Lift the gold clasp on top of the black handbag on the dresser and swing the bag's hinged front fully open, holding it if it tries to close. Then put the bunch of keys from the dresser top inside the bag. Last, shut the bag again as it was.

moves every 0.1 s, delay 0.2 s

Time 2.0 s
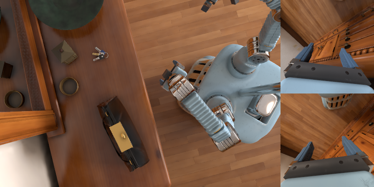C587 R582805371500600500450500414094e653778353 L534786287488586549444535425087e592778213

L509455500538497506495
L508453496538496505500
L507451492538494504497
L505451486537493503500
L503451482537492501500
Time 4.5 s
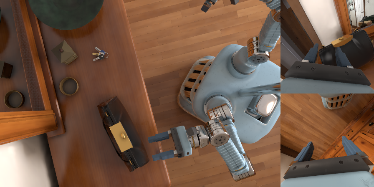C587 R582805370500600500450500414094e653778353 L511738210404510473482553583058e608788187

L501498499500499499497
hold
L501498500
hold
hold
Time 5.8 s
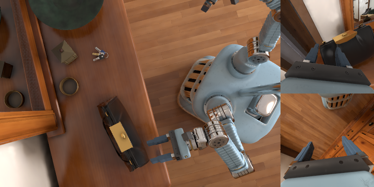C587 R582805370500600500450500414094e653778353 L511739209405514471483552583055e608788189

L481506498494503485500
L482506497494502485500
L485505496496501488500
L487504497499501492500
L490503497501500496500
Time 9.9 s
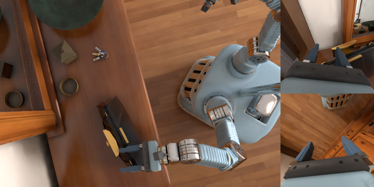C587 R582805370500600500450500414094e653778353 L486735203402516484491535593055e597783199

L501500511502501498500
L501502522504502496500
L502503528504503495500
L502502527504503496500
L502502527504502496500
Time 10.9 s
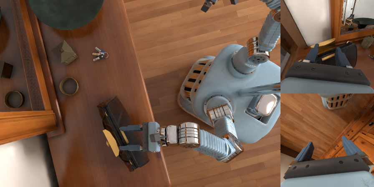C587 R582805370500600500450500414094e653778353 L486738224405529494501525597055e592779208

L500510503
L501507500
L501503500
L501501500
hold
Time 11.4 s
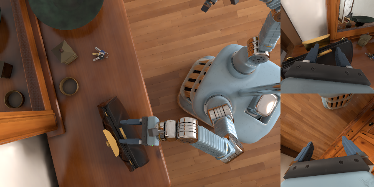C587 R582805370500600500450500414094e653778353 L486742226405531495503523597055e594780206

hold
L504500501
L508499503
L512499505501501499500
L515499507
L518499508501501499500
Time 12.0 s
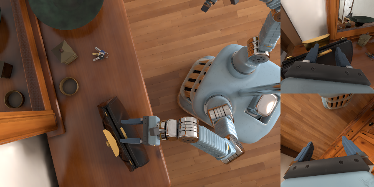C587 R582805370500600500450500414094e653778353 L487742227405530495503524597055e594780205

L521500510501502499500
L523501511501502499500
L526502513501502499500
L526503513501502499500
L526505513501502499500
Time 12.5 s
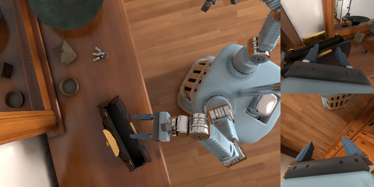C587 R582805370500600500450500414094e653778353 L498741232405530498505524597055e598782200

L525506512501503499500
L523506511e503505489
L518505509500502499500
L515505507
L513504505
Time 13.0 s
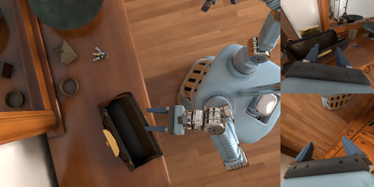C587 R582805370500600500450500414094e653778353 L510744239405531501509523597055e600784195

L510502504
L509497504501501500500
L508492504
L506493502
hold
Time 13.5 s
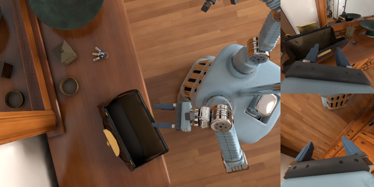C587 R582805370500600500450500414094e653778353 L515745241405531503511523597055e601785194

hold
hold
L509495510
L513493522501500500503
L504498536502500500500
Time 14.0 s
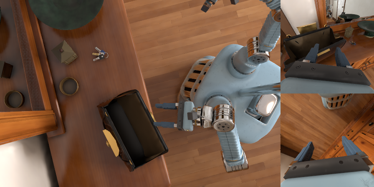C587 R582805370500600500450500414094e653778353 L517743243405531503511523597055e601784195

L489507545504501500500
L481513551504501500500
L479514550505501499504
L476516548505501499500
L472519544505501500500
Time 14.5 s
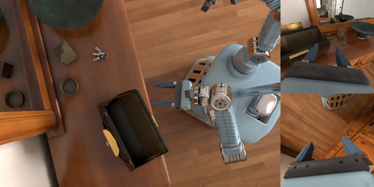C587 R582805370500600500450500414094e653778353 L512747266405532506512516598062e597779207

L469522540504501500500
L467524536504501500500
L464525533504501500500
L462527529504501500504
L460528526504501500500
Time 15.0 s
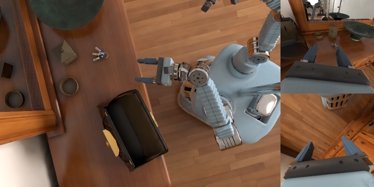C587 R582805370500600500450500414094e653778353 L496760287406532509513509599062e590776221

L459528523504501501505
L459528522503501501500
L460528522503501500500
L463526520503501500500
L469521516503501500500
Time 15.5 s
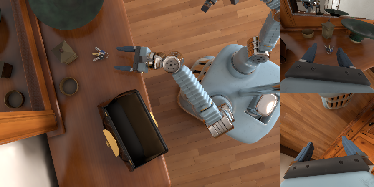C587 R582805370500600500450500414094e653778353 L474775300406532513514503599067e581778235

L482512509
hold
hold
hold
L493507501500499496500
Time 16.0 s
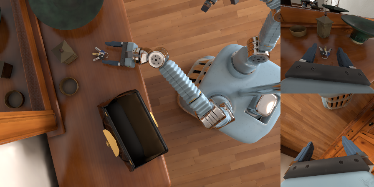C587 R582805370500600500450500414094e653778353 L466782305406531514515500599067e576780241

L486515501499499492500
L484519501499499490500
L488516500499499492500
L492513500
L496510500
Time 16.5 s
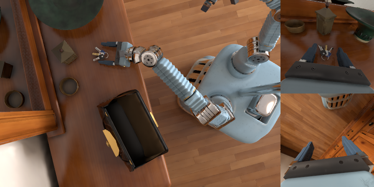C587 R582805371500600500450500414094e653778353 L460789306410543512513500599067e570783246

L499505499500500500500
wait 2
L501499500
L501500500500500500495
hold
L501500499500500499495
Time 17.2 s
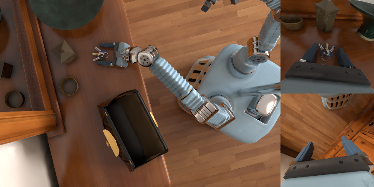C587 R582805370500600500450500414094e653778353 L458792306411544512513500599066e569783246

hold
L500500499500500500495
hold
L501500500500500500495
hold
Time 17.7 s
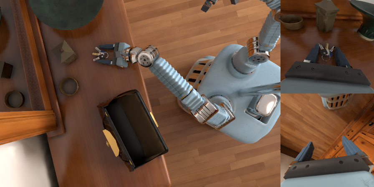C587 R582805370500600500450500414094e653778353 L459792306411543512513500599052e569783246

L500500500500500499495
hold
L500500500500500500495
L500500500500500500500
L501500500500500500495
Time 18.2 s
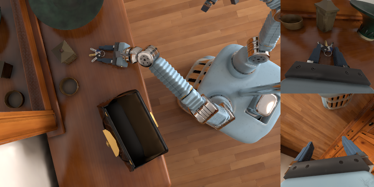C587 R582805371500600500450500414094e653778353 L459792306411544512513500599038e569783246

hold
L501500499500500500495
hold
L500500499500500499495
hold
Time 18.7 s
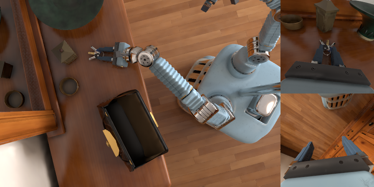C587 R582805371500600500450500414094e653778353 L459792306411543512513500599028e569783246

L500500499500500499495
L500500499500500500500
hold
hold
L504498500500497500500
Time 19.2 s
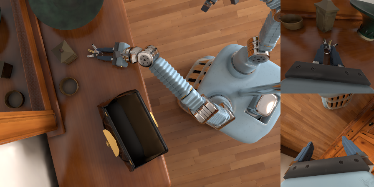C587 R582805371500600500450500414094e653778353 L459792306411544512513500599024e569783246

L509496501500493500500
L515496504500488500500
L520497505500483500500e507502527
L523498506500480500500e506504533
L524497506500479500500
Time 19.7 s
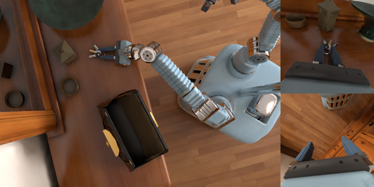C587 R582805370500600500450500414094e653778353 L463792307410544501501500600024e571783252

L523498505500479500500
L523498505500480500500
L523498506499480500500
L523498506499480501500
L522499505500482501500
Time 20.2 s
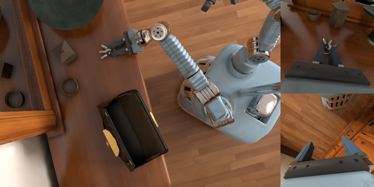C587 R582805371500600500450500414094e653778353 L474791310416544469466500594024e572789270

L519499504500485500515
L511499502500491500500
L504500500
hold
L501498499500500500513
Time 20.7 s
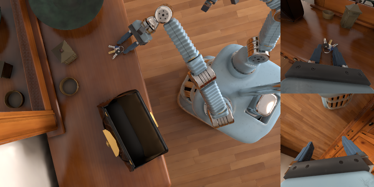C587 R582805371500600500450500414094e653778353 L483791312426544450444500583039e571797283

L500491499500504499500
L500485499500509499507
L499486497500517498500
L497492496500523497506
L496496495500526496500
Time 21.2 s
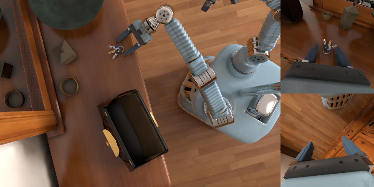C587 R582805371500600500450500414094e653778353 L483788312422544456451501587059e573792277

L496497496501527496506
L497498496501528496500
L498498495500528496506
L498498496500528496500
L498497496500527496505
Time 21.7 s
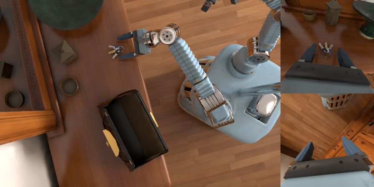C587 R582805371500600500450500414094e653778353 L480787311414550496497503600076e577780249

L499497496501527496500
L500497495501528496506
L500498495500527496500
L500497495500525497500
L500497497501516498500
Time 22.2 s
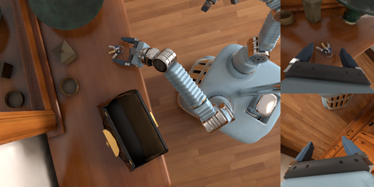C587 R582805370500600500450500414094e653778353 L480786309425556536545502589088e577779233

L501497498
hold
hold
hold
hold
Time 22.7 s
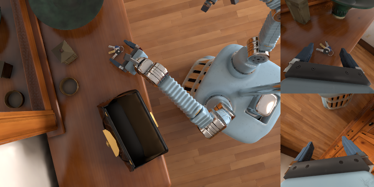C587 R582805370500600500450500414094e653778353 L480786308435557550561500580088e576780231

L500499499
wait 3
L496504502500502500500
L492509503500505500500
L492512503500505500500
L495510501500504500500
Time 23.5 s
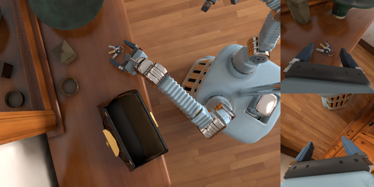C587 R582805370500600500450500414094e653778353 L478788308436558551562500578088e574780231

L499508501
L500506501
L501503500
hold
hold
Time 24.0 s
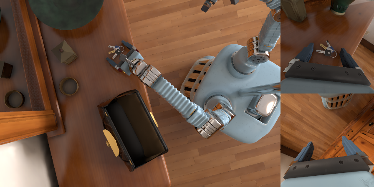C587 R582805370500600500450500414094e653778353 L476793309438558554566500575088e573781231

L501500499500500500495
hold
L501500499500500500495
hold
L500500499499500499495
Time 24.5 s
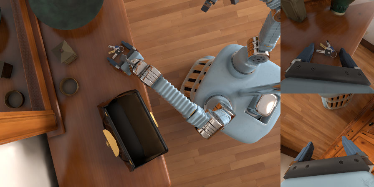C587 R582805370500600500450500414094e653778353 L476793309438557554566500575079e574781230

hold
L500500500500500500495
hold
L500500500500500500495
hold
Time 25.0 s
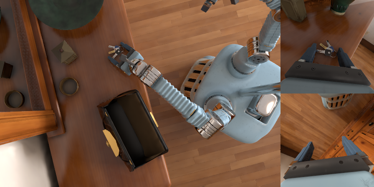C587 R582805370500600500450500414094e653778353 L476793309438557554566500575070e574781231

L500500500500500500495
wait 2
L502489498500499500500e496502500
L503476496500498500500e494502501
L507461489502494500500
L511452484504490500500
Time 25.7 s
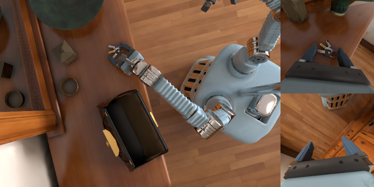C587 R582805370500600500450500414094e653778353 L476788308438557553565500576069e572781231

L513447481504488500500
L512447480504488499500
L512449477505488500500
L513450473505488501500
L514453468505488501500
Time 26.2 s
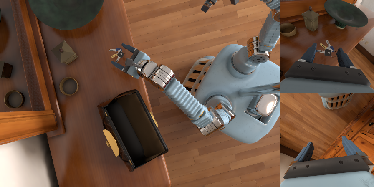C587 R582805371500600500450500414094e653778353 L482763299429555544549493587069e574780235

L513459464505488501500
L513464458505488502500
L513468453505488503500
L513473450505488503500
L512478449505489503500
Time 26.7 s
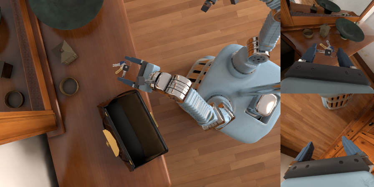C587 R582805370500600500450500414094e653778353 L488743278419549532529486595069e576779237

L513481447505489503500
L514484446505489502500
L515488446505488500500
L515492446505487499500
L517497446505486497500
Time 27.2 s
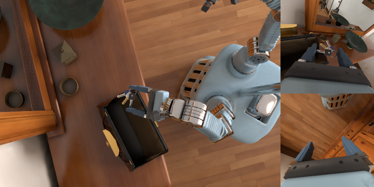C587 R582805370500600500450500414094e653778353 L495734251412543519510477597069e584777225

L518502446505486496500
L517505452505487495500
L515505461504489495500
L509503478502493497500
hold
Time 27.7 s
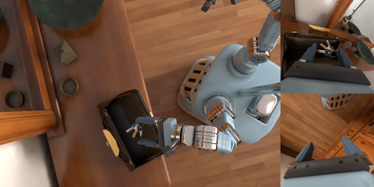C587 R582805370500600500450500414094e653778353 L502735225413549503486469594069e590777217

L502498499
hold
L501500501501501499500
L502511503503503494500
L503522506505505489500
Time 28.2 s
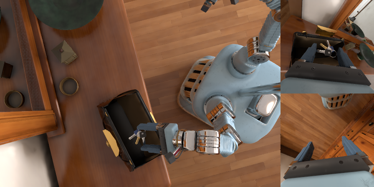C587 R582805370500600500450500414094e653778353 L503736223413550502483468593069e591777216

L505527507506506486500
L505526507505506486500
L504523506504505487500
L503519504503503490500
L502511503501502494500
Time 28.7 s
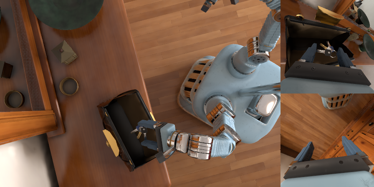C587 R582805370500600500450500414094e653778353 L504749226427567514484464592069e589778216

L502503501500501498510
hold
hold
hold
hold
